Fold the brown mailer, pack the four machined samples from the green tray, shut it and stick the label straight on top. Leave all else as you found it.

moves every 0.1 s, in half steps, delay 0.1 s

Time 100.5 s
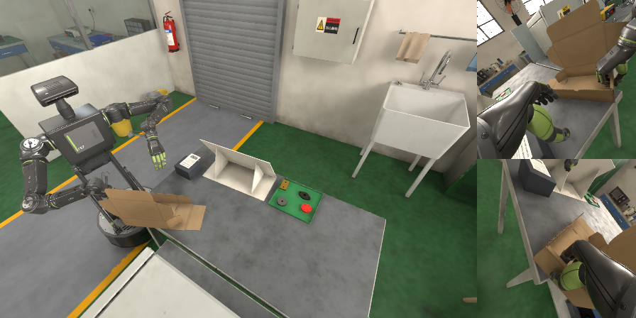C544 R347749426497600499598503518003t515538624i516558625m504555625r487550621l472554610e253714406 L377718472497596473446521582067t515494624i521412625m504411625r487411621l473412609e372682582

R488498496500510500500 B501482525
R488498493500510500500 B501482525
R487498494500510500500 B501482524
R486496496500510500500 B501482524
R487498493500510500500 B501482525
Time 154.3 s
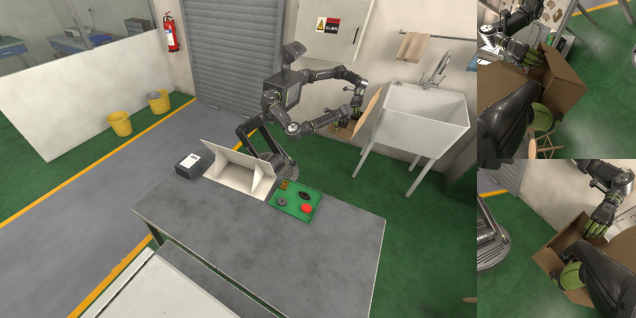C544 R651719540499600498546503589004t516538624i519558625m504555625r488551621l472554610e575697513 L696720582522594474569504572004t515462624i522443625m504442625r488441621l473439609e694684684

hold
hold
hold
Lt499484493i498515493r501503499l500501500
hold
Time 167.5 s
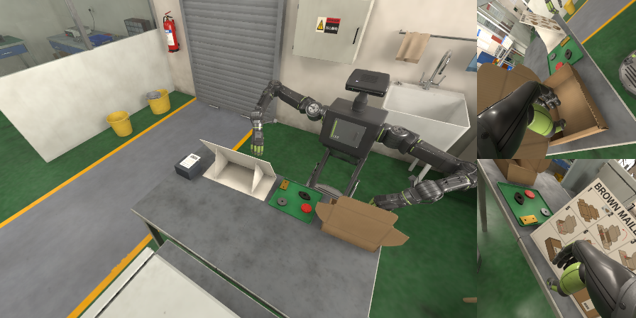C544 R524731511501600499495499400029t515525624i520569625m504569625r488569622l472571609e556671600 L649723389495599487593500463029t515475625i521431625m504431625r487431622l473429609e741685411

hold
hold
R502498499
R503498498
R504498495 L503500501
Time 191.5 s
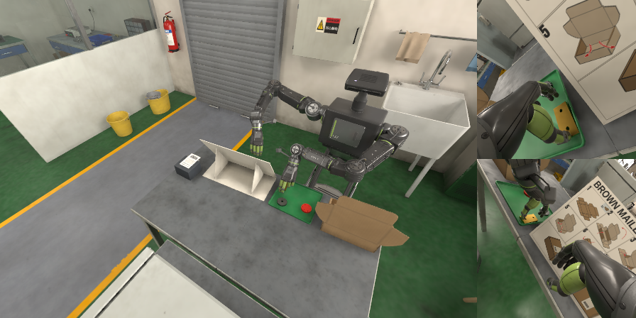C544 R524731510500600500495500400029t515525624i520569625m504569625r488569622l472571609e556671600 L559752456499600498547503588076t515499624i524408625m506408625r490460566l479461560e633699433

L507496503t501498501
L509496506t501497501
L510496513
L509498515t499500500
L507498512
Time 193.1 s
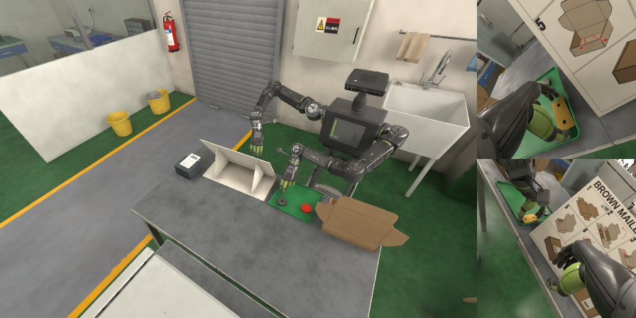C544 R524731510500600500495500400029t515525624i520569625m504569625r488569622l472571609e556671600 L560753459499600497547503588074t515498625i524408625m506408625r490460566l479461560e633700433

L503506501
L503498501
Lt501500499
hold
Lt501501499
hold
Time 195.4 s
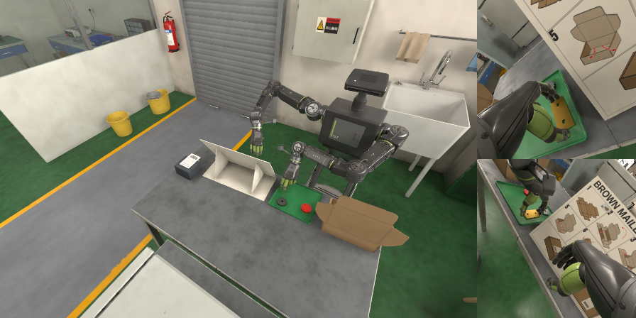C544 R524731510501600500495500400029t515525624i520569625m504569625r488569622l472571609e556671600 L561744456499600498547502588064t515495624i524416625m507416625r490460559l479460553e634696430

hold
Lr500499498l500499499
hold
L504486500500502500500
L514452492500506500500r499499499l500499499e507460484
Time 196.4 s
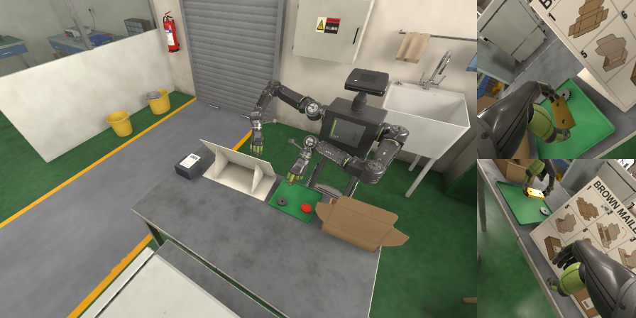C544 R524731510500600500495500400029t515525624i520569625m504569625r488569622l472571609e556671600 L570730447499600497572503570064t515495624i524416625m507416625r490458556l478458551e651686413

L561490439498564497500e615498434
L559484440497564499500e617498447
Re500498500 L561494439497564499500e614502460
L558490438497562499500
L561494439496562498500
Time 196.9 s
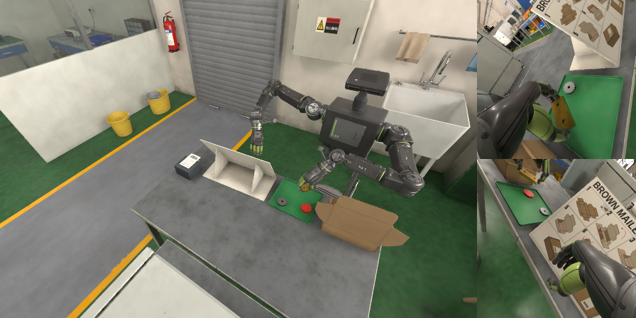C544 R524731510500600499495499400029t515525624i520569625m504569625r488569622l472571609e556670600 L584728432499600495597503523064t515495624i524416625m507416625r490458556l478458551e676686401

L562486441496562498500
L569492441496554498500
L578496440499544498500
L591498442502528499500
L601498443504516500500
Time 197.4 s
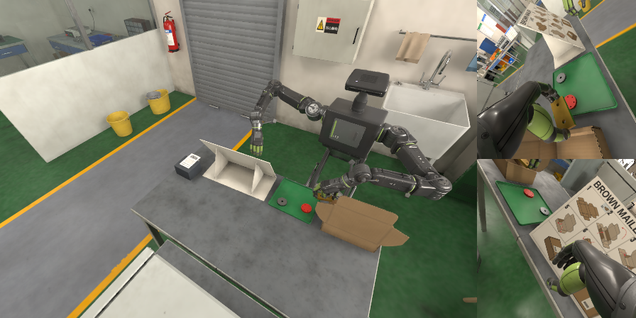C544 R524731510501600500495500400029t515525624i520569625m504569625r488569622l472571609e556671600 L602727415498600494596501472064t515495624i524416625m507416625r490458556l478458551e700687398

L605500445504512500500e595502517
L606500447503510498500e591498522
L606502447505510497500e581498525
L601506450505510497500
L582522457503508498500
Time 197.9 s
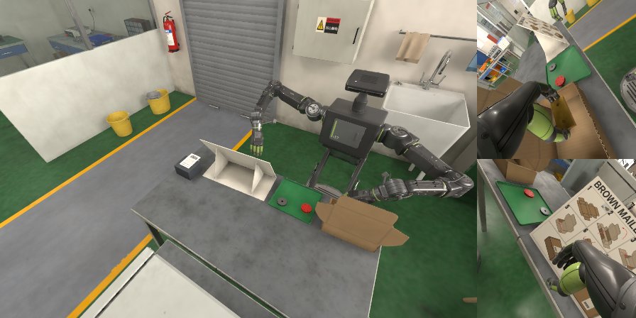C544 R525731510501600500495500400029t515525624i520569625m504569625r488569622l472571609e556672600 L629728401497600499592502461064t515495624i524416625m507416625r490458556l478458551e725688403

L557546470
L528564485502502499500
L507576496
L498584501
L498578501
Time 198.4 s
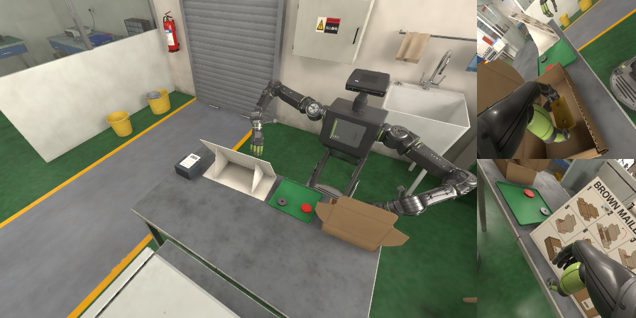C544 R525731510500600500495500400029t515525624i520569625m504569625r488569622l472571609e556671600 L642741394498600501590502457064t515495624i524416625m507416625r490458556l478458551e733692407

L500552500
L501526502t503469496m499515497r500499500
hold
hold
hold
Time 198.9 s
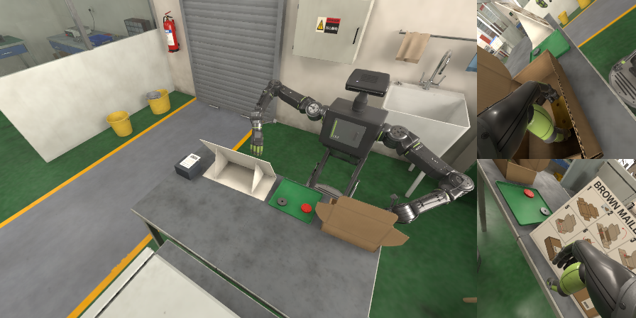C544 R525731510500600500495500400029t515525624i520569625m504569625r488569622l472571609e556671600 L642754394498600501590502457064t516495624i524416625m506416625r490457556l478458551e732697407

L502498499
hold
Lt501480499i499511499m500510498
Lt500495500i500503500m500502500
Lt500502500i500498500m500499500
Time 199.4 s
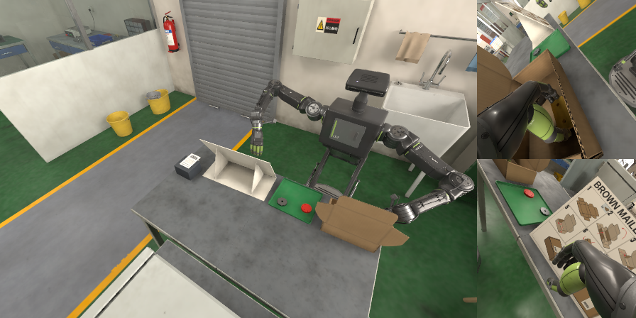C544 R525731510500600500495500400029t515525624i520569625m504569625r488569622l472571609e556671600 L642754394498600501590502457065t516496624i524416625m506416625r490457556l478458551e732696407

Lt500503500i500496500m500496500
Lt500505500i500492500m500492500r500501501l500500501
Lt499507500i500490500m500489500r500502503l501502503
Lt499503500i500493500m500493500r500503505l501503504
Lr500501506l500501503
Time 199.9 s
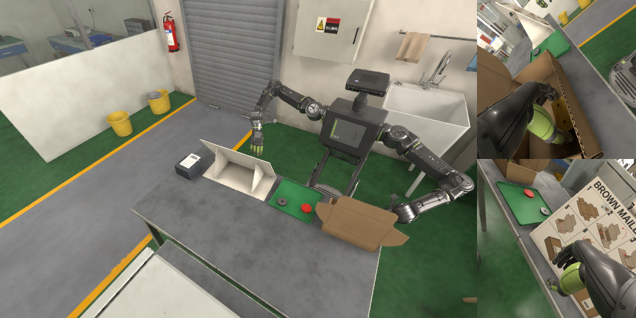C544 R525731510500600500495500400029t515525624i520569625m504569625r488569622l472571609e556671600 L642754394498600501590502457082t516503624i524406625m506406626r490459558l478459553e732696407

Lr500501505l500500502
Lt500499500r500501503l500500502
Lr500500502
Lr500500502l500500502
L500488500
L501456502l501500502e501480497
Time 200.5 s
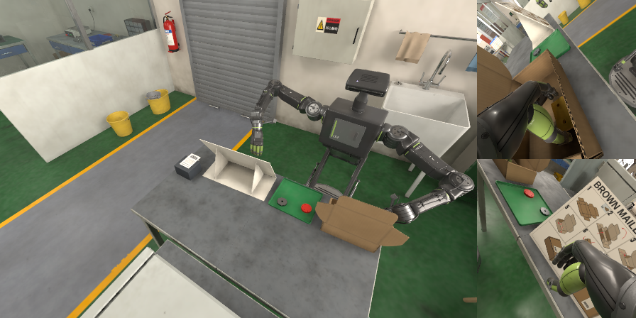C544 R525731510500600500495500400029t515525624i520569625m504569625r488569622l472571609e556671600 L642754394498600501590502457082t515502624i524404625m506405625r490460565l478460557e732696407

L501422502r500500501e506470499
L501402502e503470498
L490402506l500501501e494476494
L460420522497496499500e474480485
L426446541497494499500e448488476
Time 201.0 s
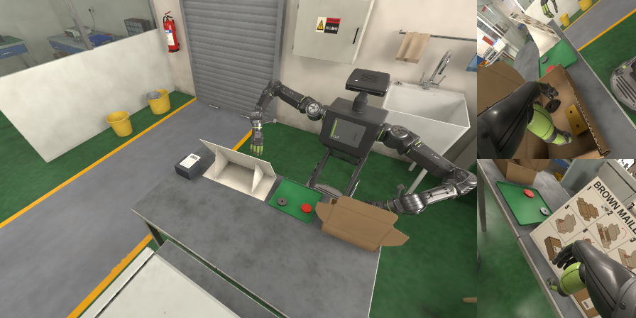C544 R525731510500600500495500400029t515525624i520569625m504569625r488569622l472571609e556671600 L640733395498600500591502458082t515502624i524404625m506405625r490460566l479461559e731689405

Re500502500 L403472552497492499500e426492471
L391490555496490500500e414494471
L388498559494488501500e407498475
L391496560495488503500e401496481
L400500555498482504500e404496489
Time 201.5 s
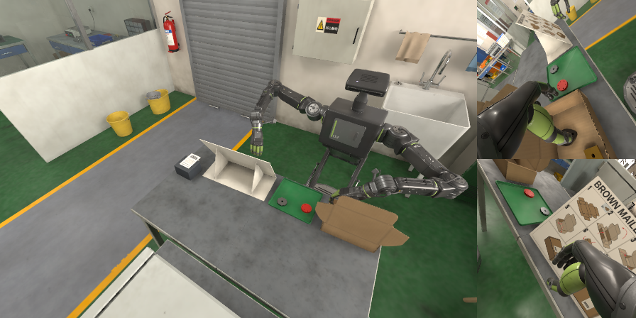C544 R525731510500600500495500400029t515525624i520569625m504569625r488569622l472571609e555671600 L615727408499600496594500465082t515502624i524404625m506405625r490460566l478461559e712688399

L413504546499472503500e417494495
L438508533502456503500e441490499
L461514521505444504500e459500502
L473516514507438503500e466506502
L477520512507440503500e460508503
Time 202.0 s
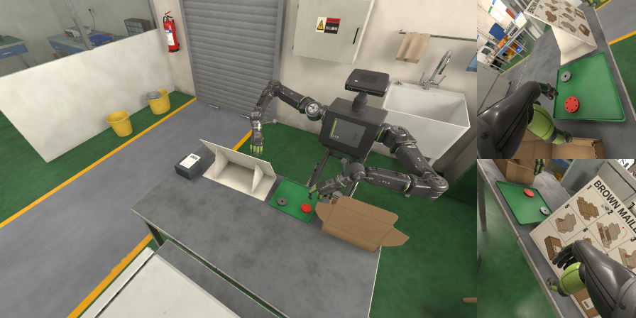C544 R524731510500600500495500400029t515525624i520569625m504569625r488569622l472571609e555671600 L594730419499600496600501502082t515502624i524404625m506405625r490460566l478461559e691687398

L480536510506450501500
L485542509506464501500
L493524504503482501500
L501510502500494500500
hold
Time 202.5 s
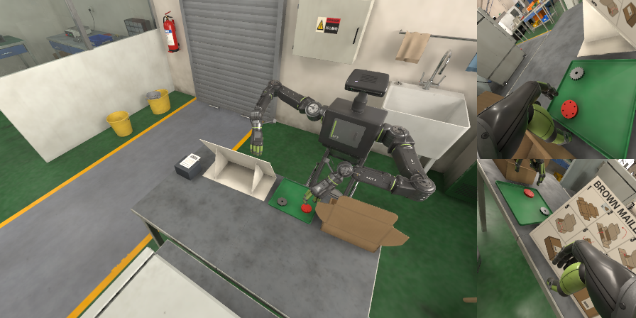C544 R524731510501600500495500400029t515525624i520569625m504569625r488569622l472571609e556672600 L589738421499600500594501535082t515502624i524404625m506405625r490460566l478461559e684691399

hold
L481526493t500497500i500502500
L463556485t500492501i500504501m500504500r500500499
L469568488t500496500i500505500r500499500
L485560495t500492501m500504500r500500499
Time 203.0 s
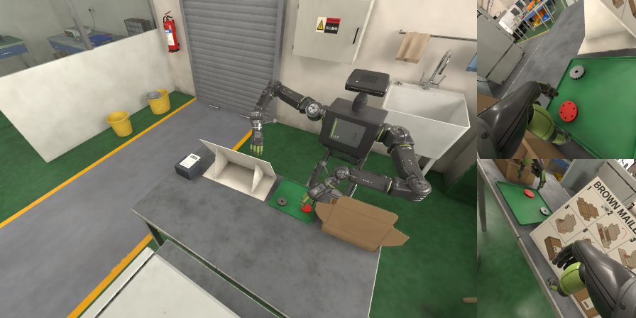C544 R525731510500600500495500400029t515525624i520569625m504569625r488569622l472571609e556672600 L586744420499600500594501535078t516499625i524406626m506406625r490460566l478461559e681694400

L497542499t500483499i499509500m500508499r500500497l501499498
L502524499t500497500i500501500m500502500r500501500l501500500
Lt499506499i500498500m500499500r500500501
Lt499511500
L503500501t500509500
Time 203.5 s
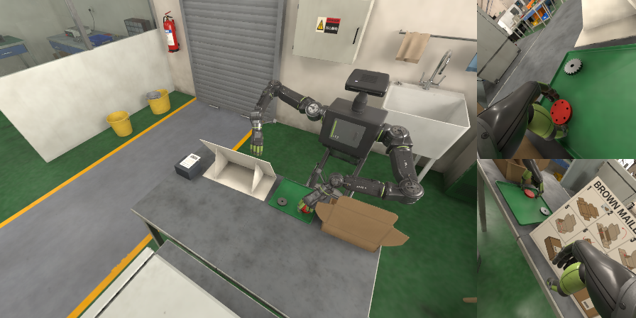C544 R525731510500600500495500400029t515525624i520569625m504569625r488569622l472571609e556672600 L583754419499600499594501535063t515490625i524412626m506411625r490460565l479461559e679700401

Lt500506500
Lt500498500i500504500m500505500
Lt500497500
Li500504500m500505500
Lt500496500i500504500m500505500
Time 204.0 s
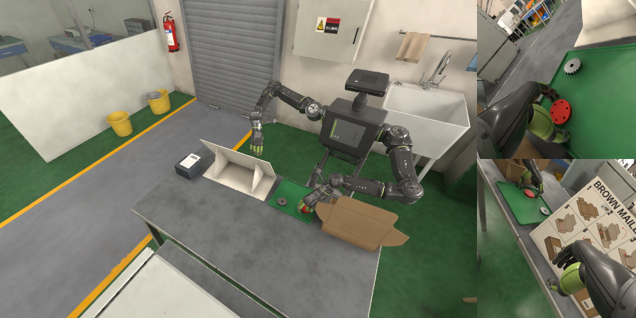C544 R524731510500600500495500400029t515525624i520569625m504569625r488569622l472571609e556672600 L583754419499600500594501535068t515497625i524413626m506414625r490460566l479461559e680700401

Li500504500m500505500
Lt500496500i500505500m500505500
Lt500496500i500505500m500505500
Lt500496500i500505500m500505500
Lt500496500i500505500m500505500
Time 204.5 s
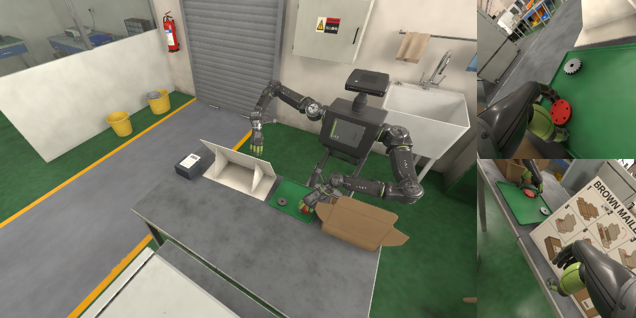C544 R524731510500600500495500400029t515525624i520569625m504569625r488569622l472571609e556672600 L583754419499600499594501535058t515493625i524420626m506421625r490460566l479461559e679700401

Lt500495500i500505500m500505500
Lt500495500i500505500m500505500
Lt500495500i500506500m500505500
Li500502500m500502500
Lt501485499i499506499m500505498r500499498l500499498
Lt502475496i499510497m500509496r500500497l500500497
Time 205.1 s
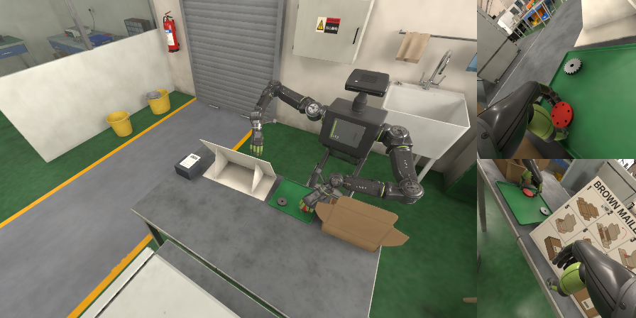C544 R524731510500600500495500400029t515525624i520569625m504569625r488569622l472571609e556672600 L583754419499600499594501535049t515491625i524426626m506427626r490460566l479461559e679700401

Lt502472495i499512497m500511496r500500497
Lt502471495i499514497m500513496r500500497l501500497
Li498515497r500500497
Lr500500497l501499498
Lr500500497l500500498
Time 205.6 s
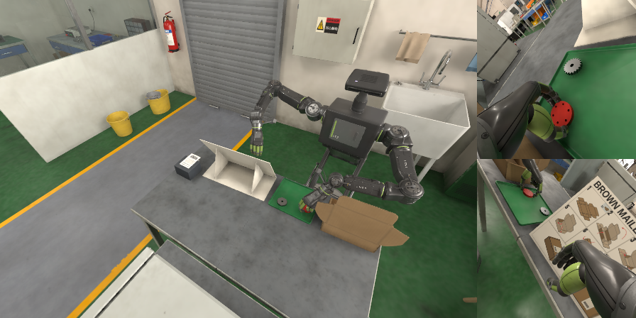C544 R524731510500600500495500400029t515525624i520569625m504569625r488569622l472571609e556672600 L583754419499600500594501535046t515489624i524426625m507428625r490460561l479461555e679700401

hold
Lm499513496r500499497l500500498
hold
hold
L502494499r499499499l500499499
L502470499e498478497
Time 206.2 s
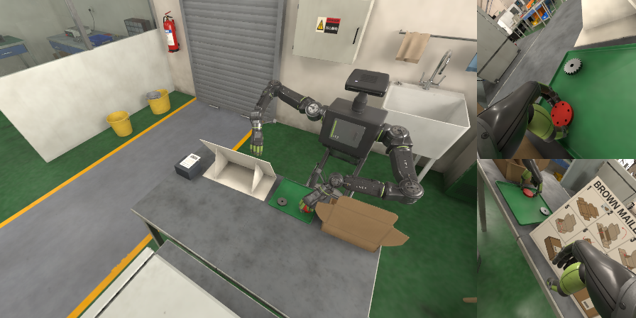C544 R524731510500600500495500400029t515525624i520569625m504569625r488569622l472571609e556672600 L583754419499600500594501535046t515489624i524426625m506428625r490459557l479460552e679700401

L503442501
L503422501r500498499l500499499
L504422502
L503448501
L503480501
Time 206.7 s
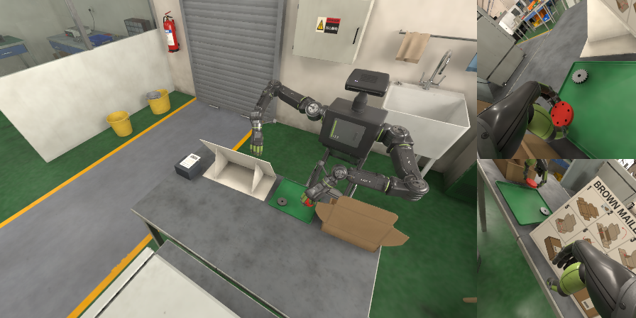C544 R524731510501600500495500400029t515525624i520569625m504569625r488569622l472571609e556671600 L583738419498600499594502535046t515489624i524426625m506428625r490457556l478459551e679692400

hold
hold
L513472499498512501500
L527448498497524499500
L537452496496540500500
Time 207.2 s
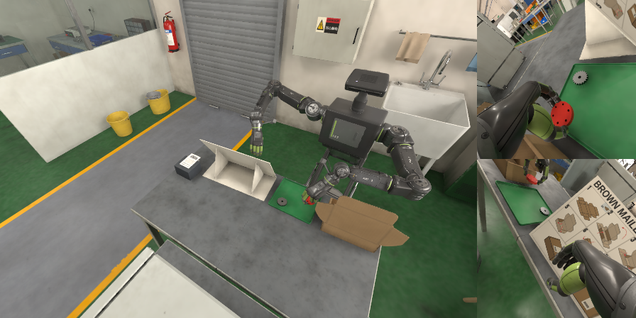C544 R524731510501600500495500400029t515525624i520569625m504569625r488569622l472571609e556671600 L585734419498600499595502530046t515489624i524426625m506428625r490457556l478459551e681690400

L544472494494554499500
L546482491493562500500e552486494
L549486484493560500500e547494497
L560490472493550500500e556504499
L573492458493538500500e571506501
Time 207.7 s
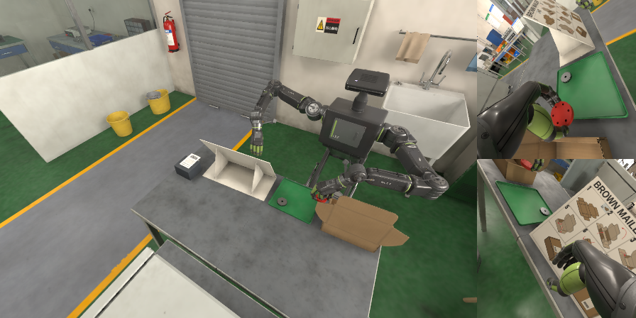C544 R524731510500600500495500400029t515525624i520569625m504569625r488569622l472571609e556671600 L596728416497600494598501481046t515489624i524426625m506428625r490457556l478459551e694686398

L583496440492524502500e583504505
L586498426492514502500e583502510
L587500421492510502500
L586500422492508502500
L586502422494508501500
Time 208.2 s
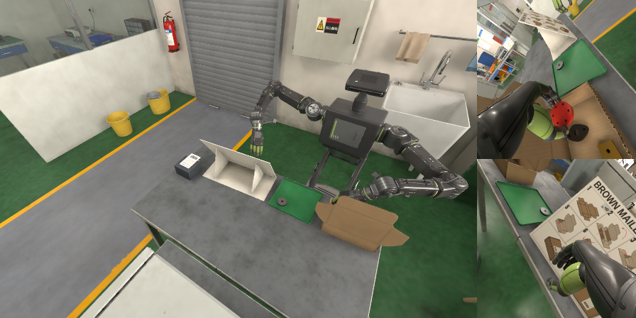C544 R525731510500600500495500400029t515525624i520569625m504569625r488569622l472571609e556672600 L620728395493599487593502463046t515489624i524426625m506429625r490457556l478459551e719688401

L584504423495508503500
L571520435495508503500
L552538451494506501500
L528558473e517510508
L510574489
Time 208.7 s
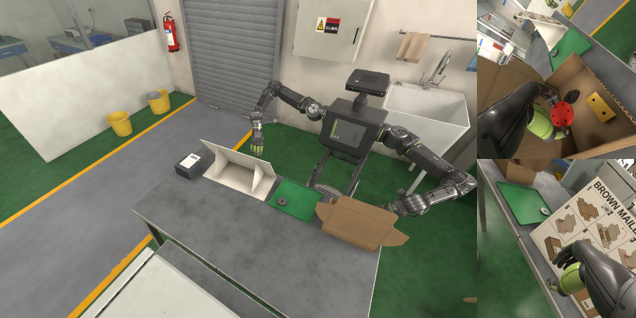C544 R525731510500600500495500400029t515525624i520569625m504569625r488569622l472571609e556672600 L636736380490598483590502457046t515489624i524426625m506429625r490457556l478459551e730691405

L500582500
L498580501
L501558502
L501532502
hold
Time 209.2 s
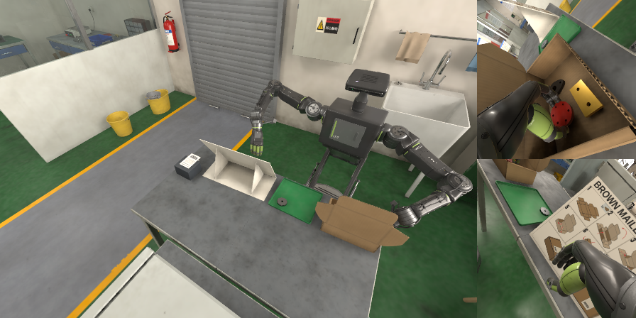C544 R525731510500600500495500400029t515525624i520569625m504569625r488569622l472571609e556672600 L636753380490598483590502457046t515489624i524426625m506429625r490457556l478459551e729696405

L500500500t501472495
hold
hold
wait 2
L500500500
hold
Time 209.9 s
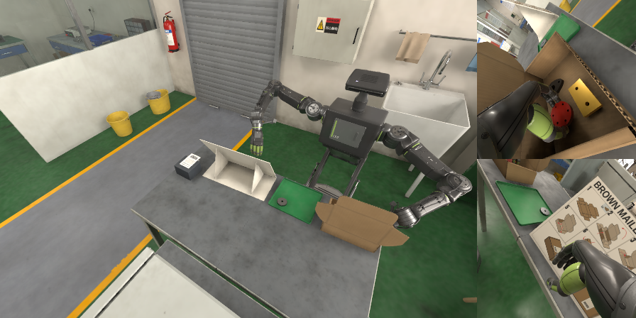C544 R525731510500600500495500400029t515525624i520569625m504569625r488569622l472571609e556672600 L636753380490598483590502457046t514489624i524426625m506428625r490457556l478459551e729696405

hold
hold
Lt501486499i499507499m500507499
Lt501500500i500501500m500501500
Lt500502500i500498500m500498500
Lt500504500i500496500m500496499
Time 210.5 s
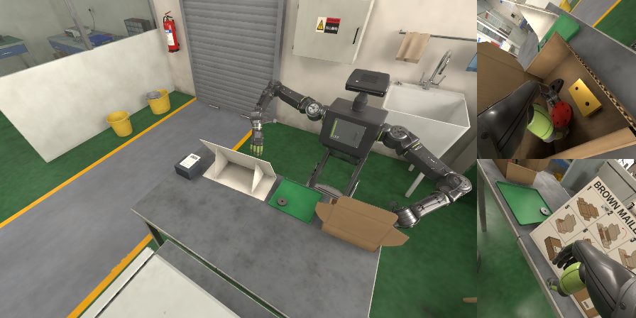C544 R525731510500600500495500400029t515525624i520569625m504569625r488569622l472571609e556672600 L636753380490598483590502457049t514491624i524426625m506428626r490457556l478459551e729697405

Lt500507500i500488500m500486500r500501502l500501501
Li500489500m500487500r500503504l501502505
Lt501500500i500493500m500491500r500501505l500501504
Lt501496500r500501503l500501503
Lr500500502l501501504
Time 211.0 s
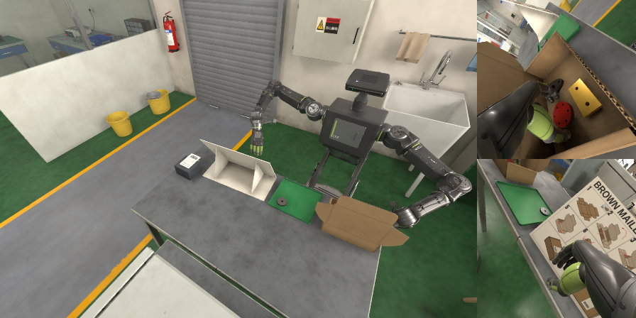C544 R525731510500600500495500400029t515525624i520569625m504569625r488569622l472571609e556672600 L636754380490598483590502457068t515497624i524414626m506414626r490459560l478460554e729697405

Lt500498500r500500502l501501504
Lr500500502l501500504
Lr500500502l500500502
L503478501r500500502
L503440501r500500502
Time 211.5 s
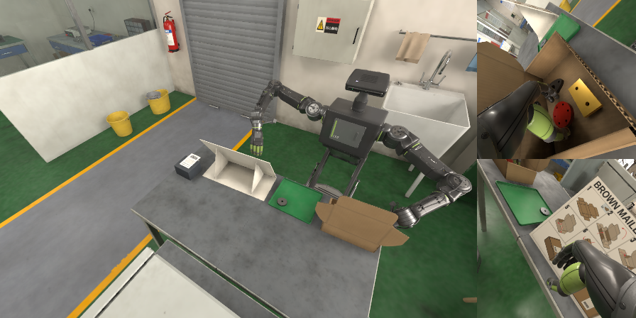C544 R525731510500600500495500400029t515525624i520569625m504569625r488569622l472571609e556672600 L636754380490598483590502457064t515493624i524414626m506413625r490459563l479461559e729697405

L501408502r500500502e506468499
L499396506e500464496
L480408521502498499500r500501501e488470491
L449436550505494497500e467482485
L423464573507492496500e444490478
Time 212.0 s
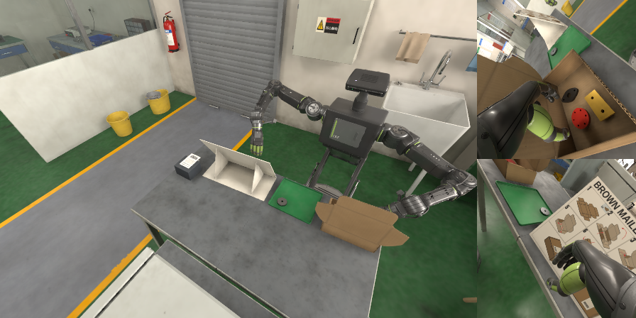C544 R525731510500600500495500400029t515525624i520569625m504569625r488569622l472571609e556671600 L634732382490598483591502458064t515493624i524414626m506413625r490459566l478461560e729689404

L409484584508492498500e432492476
L406496588510492496500e425494478
L409494589510490496500
L407496585508490498500
L403498583508490498500
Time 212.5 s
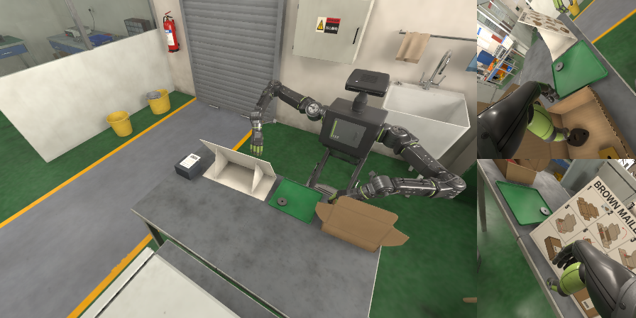C544 R524731510500600500495500400029t515525624i520569625m504569625r488569622l472571609e556672600 L611727404496599490594501466064t515493624i524414626m506413625r490460566l479461560e710687399

L394502572508486498500
L384510559507480500500e383496508
L379516551508476502500e376496520
L376516546508476502500e378500530
L384526541506478501500
